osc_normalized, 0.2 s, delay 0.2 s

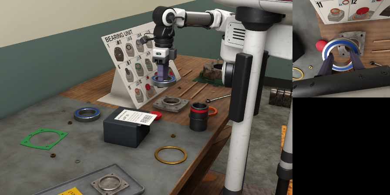R 523 67 975, 0 0 -100, 51 -86 1, 43. Base. Camera -319 827 1360, 72 -58 -38, -63 -78 0

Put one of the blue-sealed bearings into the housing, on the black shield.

[0.056, -0.306, 0.002, 0.006, 0.005, 0.001, -0.08, 0.000, 0.000, 0.000]
